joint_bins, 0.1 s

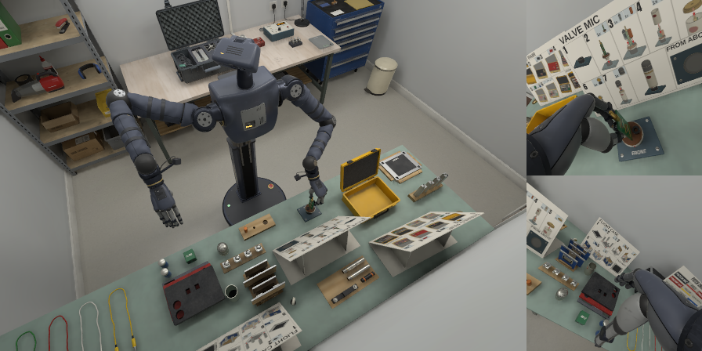R joints 41 124 -46 122 107 -41 8, 374 -482 1225, 0 0 -100, 100 0 0, 96, tips 15 -12 123, 21 106 124, 4 106 125, -13 107 122, -28 104 102. L joints 18 41 -52 115 6 -69 76, 473 157 907, 7 -17 -98, -98 -21 -3, 11, tips 15 -33 124, 24 -59 125, 7 -59 125, -10 -43 56, -22 -41 51. Torso joints 839. Base. Camera 972 -372 2153, -51 24 -82, 46 89 -3

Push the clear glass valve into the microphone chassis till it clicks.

128 128 128 128 128 128 128 255 128 128 128 128 128 128 128 128 128 128 128 128 128 128 128 128 128 128 127 127 129 128 0 128 127 128 128 128 128 128 128 128 128 128 128 128 128 128 128 128 128 128
